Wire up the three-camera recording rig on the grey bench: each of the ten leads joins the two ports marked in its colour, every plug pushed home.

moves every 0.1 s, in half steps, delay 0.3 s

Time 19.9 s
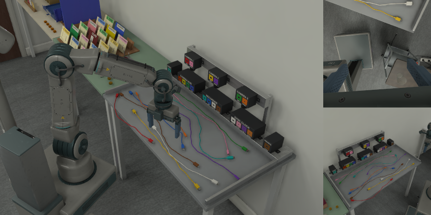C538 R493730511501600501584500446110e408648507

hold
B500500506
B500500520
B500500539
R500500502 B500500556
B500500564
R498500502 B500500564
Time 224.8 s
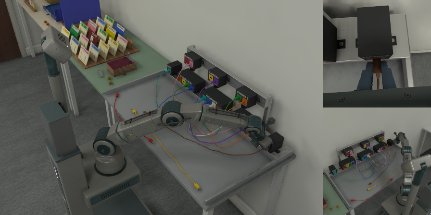C538 R615802560543586528556499417014e503744552

R498498498
R496492496
R493484495
R485472491
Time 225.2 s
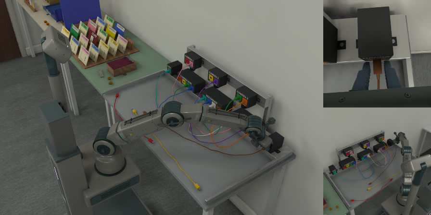C538 R616802560543586529556500417025e504744552

R473458489500500500505
R451450489500494500500
R431450495500488500500
R412456503500480500500
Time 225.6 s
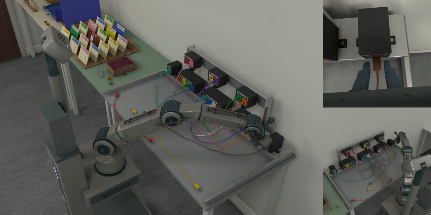C538 R614800559543586529556500417025e502742551

R401464514500472502500
R394474525500468502500
R393480531500466502500
R391482537500466502500
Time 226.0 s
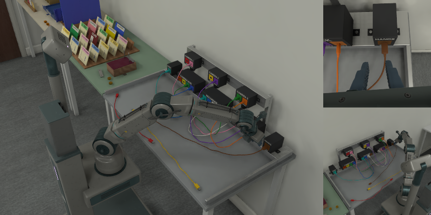C538 R601790558541586532562500421030e491728549

R394486541500466502500
R396490547500466502500
R399492550500466502500
R399494552500466502500
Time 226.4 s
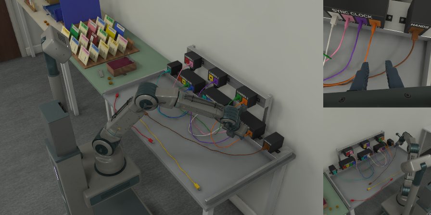C538 R579785564532586540578500438030e475715548

R401496554500466500500
R401498558500466500500
R404502560500466502500
R406504562500468502500
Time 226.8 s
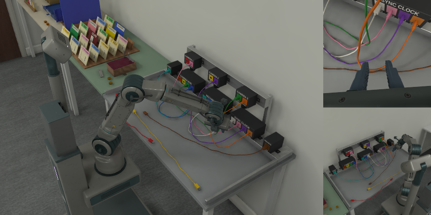C538 R560784572523586545589500455030e461707551

R408504564502468502500
R408506566500466502500
R410510565500466502500
R410512567500468500500
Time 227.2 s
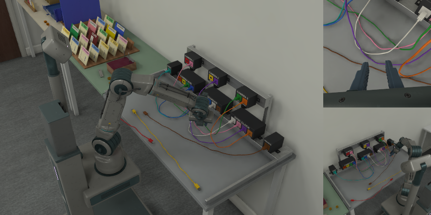C538 R540784584512587549598499478030e449702556

R410512567500468500500
R412514569500466500500
R415518571500466502500
R415522571500468502500
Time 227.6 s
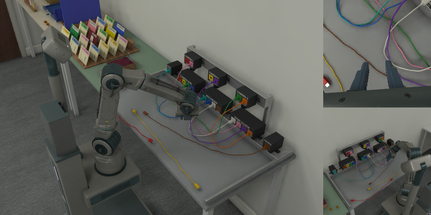C538 R518786599498587550600500504030e440700561

R417524571500468500500
R419526572500468500500
R419530572500468500500
R421534570500468502500
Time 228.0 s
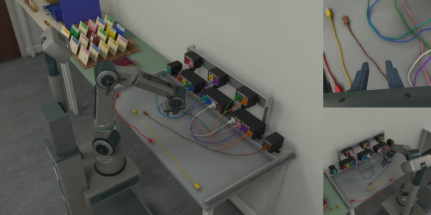C538 R500790614486587548596500528030e433699565

R424536568500472500500
R436538561500480500500
R445536550500490500500
R461530536502496500500
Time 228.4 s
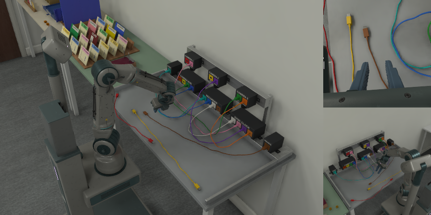C538 R483796629476587543587500549030e432699567

R474522523
R489512511
R496504504
hold
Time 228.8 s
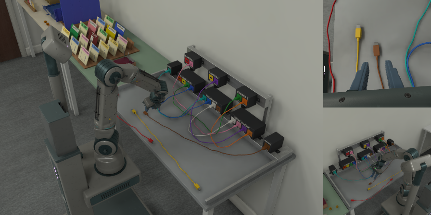C538 R471804639472587541582500557030e436699569

R500500500
hold
hold
hold
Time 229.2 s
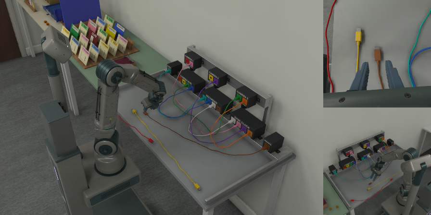C538 R469805641472587541582500557030e437699569

R498506504
R495514509
R489526515
R486534520
R488536519
R490532517
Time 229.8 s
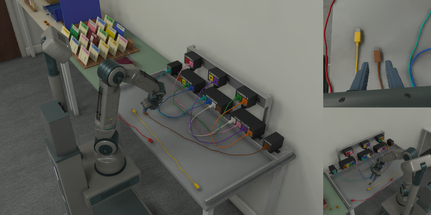C538 R469807642472587541582500557030e438700570

R493528511
R495522507
R496516504
R498510504
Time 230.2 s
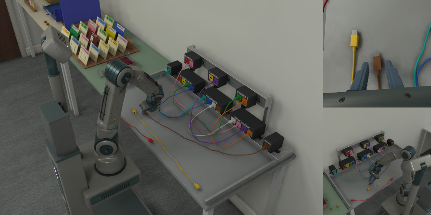C538 R466814646472587541582500557030e446701571

R500506502
R500506502498500500470
hold
hold
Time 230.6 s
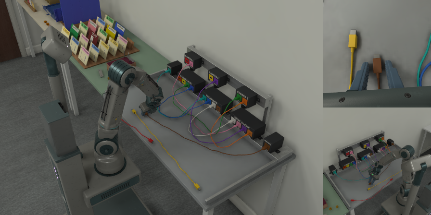C538 R466817647472587541582500557030e449702572

hold
hold
R498506500500500502500
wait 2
R498500498
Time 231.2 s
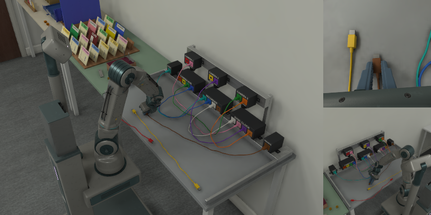C538 R466817647472587541582500557014e449702572

R498490498498502500500
R500466496500506500500
R503440492500510500500
R507418487500518500500
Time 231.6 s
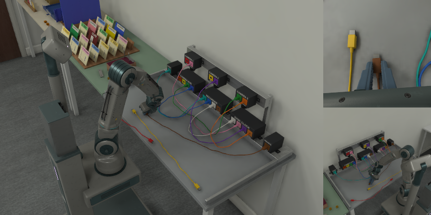C538 R466817647471587541582500557014e449702572

R511404485500526500500
R518396480500530500500
R526396477500534500500
R535402472500534500500e408506503
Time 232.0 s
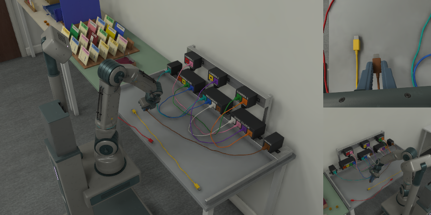C538 R466806645475587543586500551014e435699570

R543406470500534500500e429508509
R555414466500536502500
R563420464500536502500
R572432461500534500500
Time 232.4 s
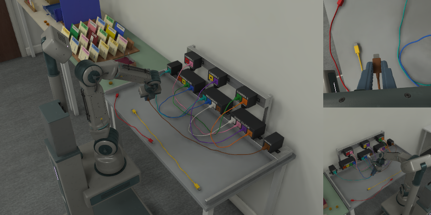C538 R471785640486587548596500529014e412699569

R580442460500534498500
R588456459500536500500
R592466459500536500500
R598480460500536500500
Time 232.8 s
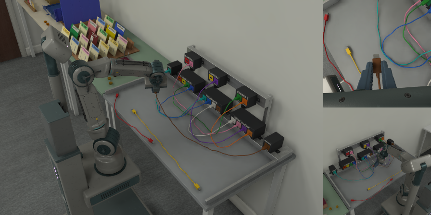C538 R484768633498587550600500505014e406700570

R601492462498534498500
R603506468498534498500
R604518473500536498500
R602532478500536500500
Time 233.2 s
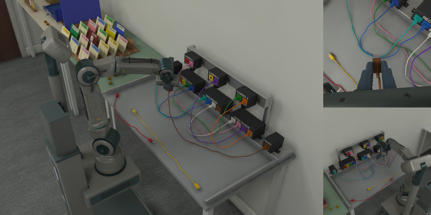C538 R503760625510587549598500479014e414699570

R599540484500536500500
R594552495500536498500
R589560501498536498500
R583568510498534498500
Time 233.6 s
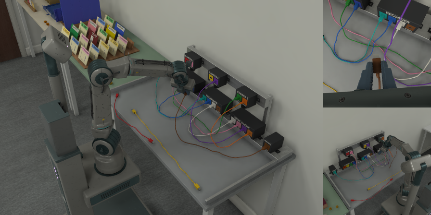C538 R522762619521587545591500458014e429698567

R576574518500534498500e584522496
R565580530500534498500
R556582537500532498500
R543582544498524498500
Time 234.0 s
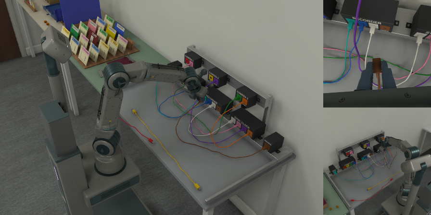C538 R543775618532587537575500434014e446701564

R531576545500518498500
R520562540
R513548533
R508532521
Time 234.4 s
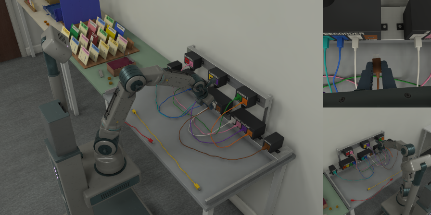C538 R556791625540587529559500419014e462707568

R507520513498500500500
hold
R502502502
hold
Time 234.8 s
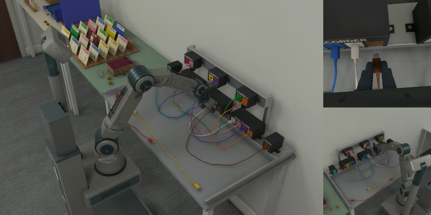C538 R559802632542587528556500417014e469711573

hold
hold
R504500504502502500500
R509500507
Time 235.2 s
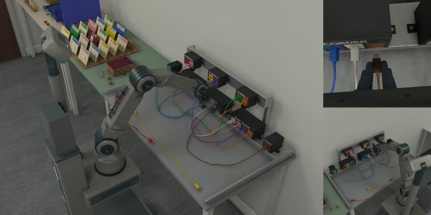C538 R560803633542587527556499417014e470712574

R513500509502502500500
R515498509
R515500511502500500500
R515500511
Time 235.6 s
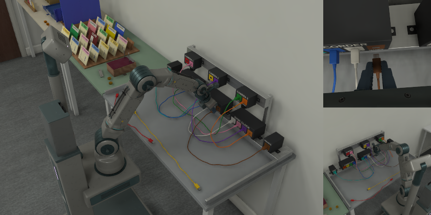C538 R561803634542587527555500416014e471712575

R515500511
R515502511
R515502509
hold
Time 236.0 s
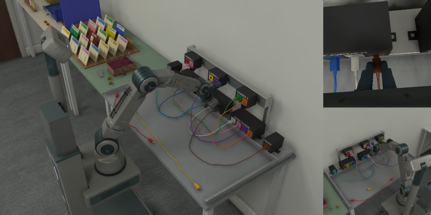C538 R564803635542586528555501416014e473714576

hold
R519504512
R524506516
R526508516
R517506512
